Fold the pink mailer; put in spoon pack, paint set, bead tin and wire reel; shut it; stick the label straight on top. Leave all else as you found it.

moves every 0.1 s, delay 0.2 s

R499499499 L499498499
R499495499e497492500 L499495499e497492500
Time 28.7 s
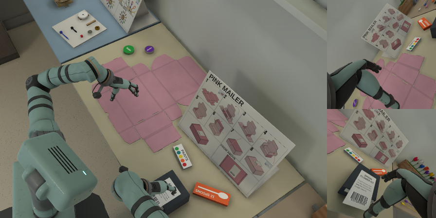C556 R497765342500600500596500526081t513490603i518589604m503590605e512703273 L463752436500600500403500474081t513510603i518411604m503411605e378745443

R498488498500500499500e490476499 L498488498500500499500e492479498
R498480498e486465498 L497480498e490467498
R497474498e484461497 L496473498e491461499
R498474498e485464497 L498473498e494463499
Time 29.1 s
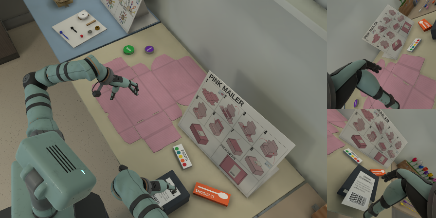C556 R497760342501600500596499526081t513490603i518589604m503590605e508694272 L463747436501600500403501474081t513510603i518411604m503411605e375736442

R500478499e488471498 L500478499e496469500
R501481500e490475499 L501482499e496473499
R501483499e491477499 L501483499e497475499
R500483499e492478499 L500483499e497477500
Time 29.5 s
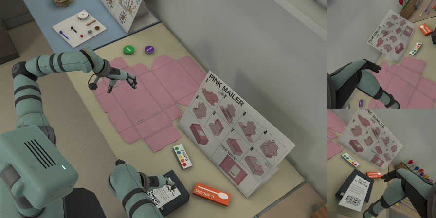C556 R497750342501600500596499526081t513490603i518589604m503590605e502679271 L462737435501600500403501474081t513510603i518411604m503411605e373721442

R499482499e491476500 L499481499e497475499
R499482499e490475500 L499481499e498474500
R500487499e492479501 L500486498e498477500
R501495499500500501500e495486503 Le498483500
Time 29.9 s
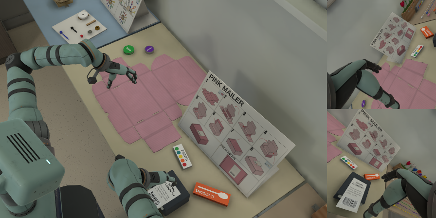C556 R497742342501600500596499526081t513490603i518589604m503590605e497668271 L463729436501600500403501474081t513510603i518411604m503411605e371710442

L501499499500500501500
hold
hold
L499497499
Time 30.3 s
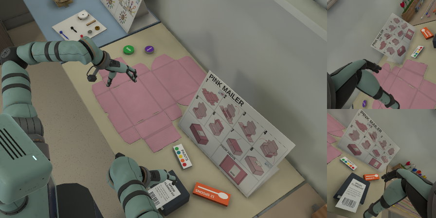C556 R497742342500600499596501526081t513490603i518589604m503590605e496665272 L463729436500600500403500474081t513510603i518411604m503411605e371705442

hold
B500504502
B501512506
B501522510
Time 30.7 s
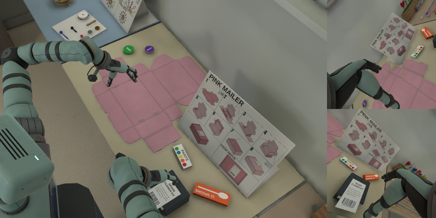C556 R497741342500600500596500527081t513490603i518589604m503590605e496664272 L463728436500600500404500474081t513510603i518411604m503411605e370706442

B501532514
B501540517
B502547520
B502553524
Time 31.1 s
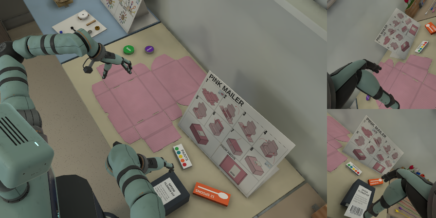C556 R493742359500600500595501531081t513490603i518589604m503590605e494665289 L455728451500600500405500470081t513510603i518411604m503411605e362706454

B502558526
R499498499 B502561528
B502564529
B502566529
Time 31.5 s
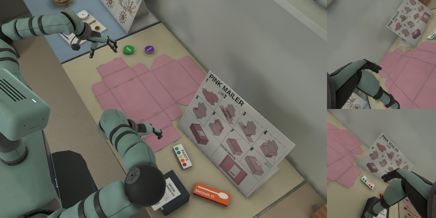C556 R483741391500600500593500538081t513490603i518589604m503590605e489664321 L437728480500600500407500462081t513510603i518411604m503411605e344706475

B502565529
B501563528
B501560527
B502556525
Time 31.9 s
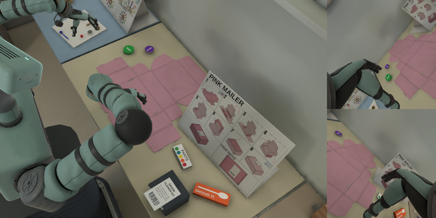C556 R467741427500600499589501546081t513490603i518589604m503590605e481664357 L414729511500600499411500454081t513510603i518411604m503411605e322706497

B502550522
B501543519
B501535516
R500498496501500500500 B501526512
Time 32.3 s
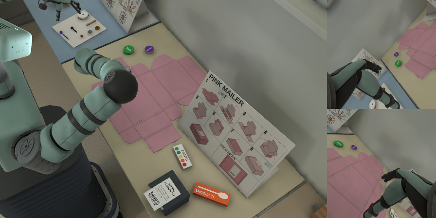C556 R452741455500600499585500553081t513490603i518589604m503590605e472664384 L392729535500600499415500448081t513510603i518411604m503411605e304705513

L500497496501500500500 B501516507
B501507503
hold
hold
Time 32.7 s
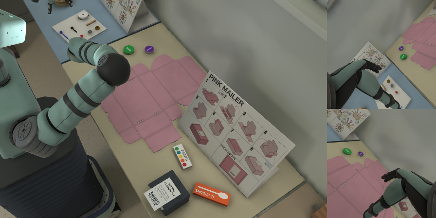C556 R448741462500600500584500554081t513490603i518589604m503590605e468664393 L386729541500600500416500446081t513510603i518411604m503411605e297706518

hold
hold
L498499501
hold
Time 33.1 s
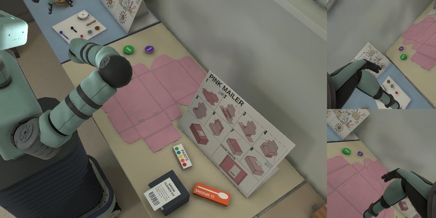C556 R448741461500600500584500554081t513490603i518589604m503590605e468664394 L387728540500600500416500446081t513510603i518411604m503411605e297706518

hold
R501499497
hold
hold
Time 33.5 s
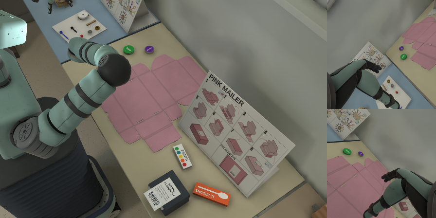C556 R448741461500600500584500554081t513490603i518589604m503590605e468664394 L387728540500600500416500446081t513510603i518411604m503411605e297706518

R497499499500500501500
R493502499501501505500
R486507500502502512500e505508500
R478510500502504519500e507511500
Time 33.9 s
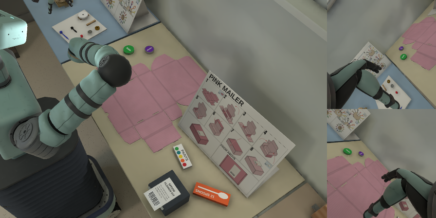C556 R447742461496600500584503554081t513490603i518589604m503590605e469666394 L387728541500600500416500446081t513510603i518411604m503411605e297706518

R469511500503507526500e512518498
R460509501504509534500e513523498
R453504502504512541500e516526494
R449494505503517548500e517532493
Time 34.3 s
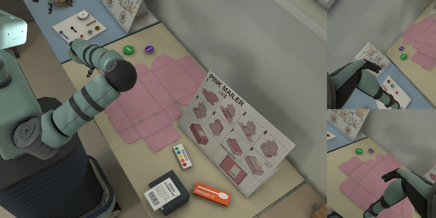C556 R432747462459591507582534546081t513490603i518589604m503590605e473672393 L387728540500600500416500446081t513510603i518411604m503411605e297706518

R449482508502522555500e519539490
R455467513501526561500e518544488
R468453518498530567500e518546483
R490442523495534572500e515549481
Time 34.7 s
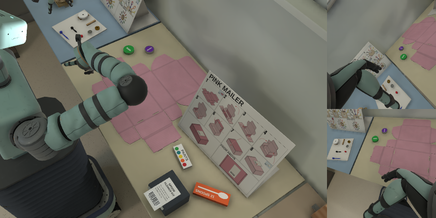C556 R408738467412535531543586526081t513490603i518589604m503590605e480688389 L387728540500600500416500446081t513510603i518411604m503411605e297706518

R516437526492537577500e512552478
R542442525489537580500e508554476
R564454522487536581500
R581468516488535580500
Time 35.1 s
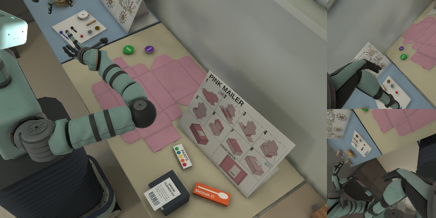C556 R415710480453454575446582516081t513490603i518589604m503590605e486707381 L387728540500600500416500446081t513510603i518411604m503411605e297706518

R595481509492535576500
R605498499494536571500
R605519485493536567500e490544481
R597540472491535563500e488543481
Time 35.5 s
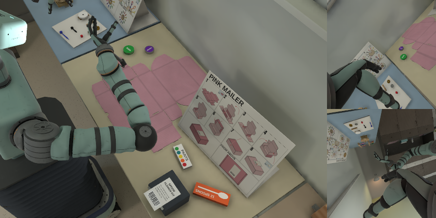C556 R465704485559479578419485557081t513490603i518589604m503590605e484727372 L387728540500600500416500446081t513510603i518411604m503411605e297706518

R583557462489533560500e486539481
R565566454488531557500e484535481
R545569448488528552500e483531481
R528568445487524547500e483528481
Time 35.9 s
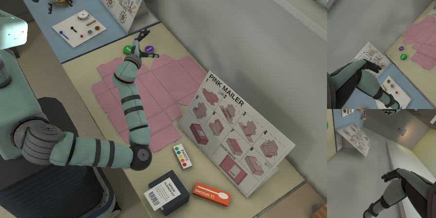C556 R497728470576547545478453586081t513490603i518589604m503590605e479743362 L387728540500600500416500446081t513510603i518411604m503411605e297706518

R514562446487520542500e484525482
R504553449487517537500e485521484
R497544452488514533500e486517486
R493535457490510528500e487514487
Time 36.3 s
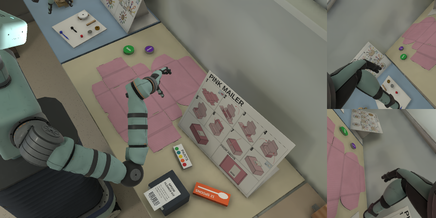C556 R503757446538591513531474591081t513490603i518589604m503590605e472755353 L387728540500600500416500446081t513510603i518411604m503411605e297706518

R491527463491508522500e489511489
R491520470493506517500e491508491
R493514477495504513500e493505494
R495508485496502509500e496503497
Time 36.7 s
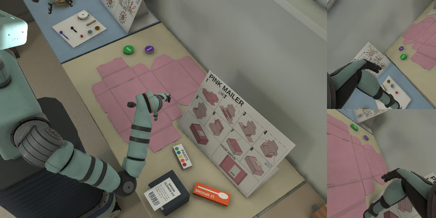C556 R499771429505600498547500588081t513490603i518589604m503590605e466760347 L387728540500600500416500446081t513510603i518411604m503411605e297706518

R497503492e499501499
R499500497499501501500
hold
hold
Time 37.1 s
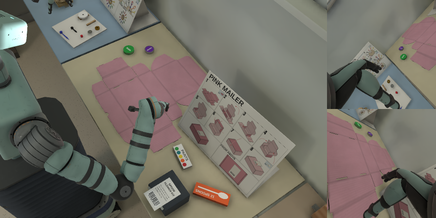C556 R497773425497600494549507587081t513490603i518589604m503590605e465761346 L387728540500600500416500446081t513510603i518411604m503411605e297706518

hold
hold
R499498498
R499497498
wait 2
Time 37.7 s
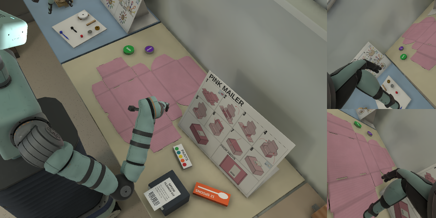C556 R497773425497600494549507587081t513490603i518589604m503590605e465761346 L387728540500600500416500446081t513510603i518411604m503411605e297706518

hold
L499500501
L497504507500499499500e499509500
L495511515499497498500e500521501
L496521521498497497500e503534501
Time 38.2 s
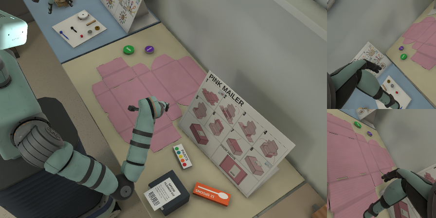C556 R497773425497600494549507587081t513490603i518589604m503590605e465761346 L387729542501600500416500445081t513510603i518411604m503411605e297708518

L500533524496498497500e509544502
L509545521495500498500e519554503
L524555512494503499500e533558505
L544561498494508501500e547560505
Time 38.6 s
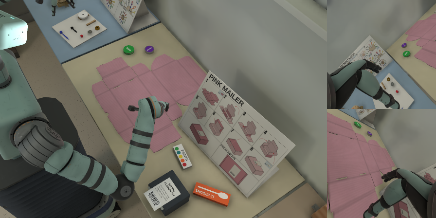C556 R497773425497600494549507587081t513490603i518589604m503590605e465760346 L387744552504600494418500443081t513510603i518411604m503411605e301727519

L562560482496515502500e561556504
L576553466498520503500e570547501
L583542453501523503500e576536498
L580528445504525503500e575524494
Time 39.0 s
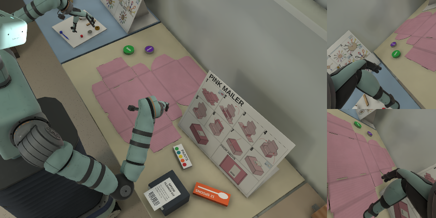C556 R497773425497600494549507587081t513490603i518589604m503590605e465761346 L418773543497599486406492466081t513510603i518411604m503411605e327750521

L569516444507524502500e567513492
L555507450508520501500e555506491
L538502462506515501500
L521499478504509500500
